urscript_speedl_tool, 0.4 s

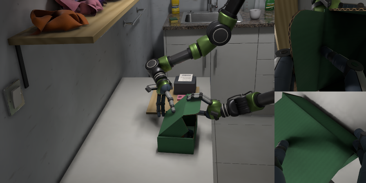R 82 716 1371, 7 84 -53, -35 52 78, 126, tips 0 -72 146, 12 71 147, -12 71 147. L 179 651 1333, -92 -34 22, -33 94 7, 4, tips 0 9 144, 12 -12 146, -12 -12 145. Base. Camera 822, -3 40 91, 100 8 0

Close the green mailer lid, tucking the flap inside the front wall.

speedl(in_tool([0.000, 0.000, 0.000, 0.00, 0.00, 0.00]), a=5) # right
rq_move(5) # right
set_thumb([0.000, 0.000, 0.000]) # right
set_index([0.000, 0.000, 0.000]) # right
set_middle([0.000, 0.000, 0.000]) # right
speedl(in_tool([0.002, 0.006, -0.002, 0.48, 0.00, -0.01]), a=5) # left
rq_move(255) # left
set_thumb([0.000, -0.003, 0.000]) # left
set_index([0.000, 0.000, 0.000]) # left
set_middle([0.000, 0.005, 0.001]) # left
set_base([0.000, 0.000, 0.000])
